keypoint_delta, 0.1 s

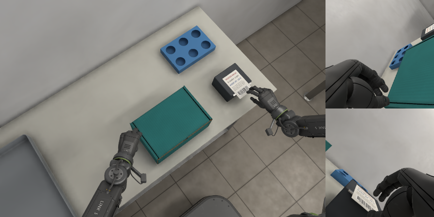R 366 1040 424, -42 71 57, -42 -71 57, 23, tips 12 21 104, 20 57 105, 5 57 105, -8 34 55, -18 33 50. L -86 962 227, 9 91 41, -21 42 -88, 4, tips 12 -31 105, 20 -48 105, 5 -48 105, -8 -34 56, -18 -33 50. Base. Camera 1139, 0 94 33, 100 -1 0

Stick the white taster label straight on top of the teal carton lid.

R488518516504504498500498504t500499501i500500500m500500500r500500500l500500500 L500500500499502496501498504t500500500i500500500m500500501r500500500l500500500 B500500500
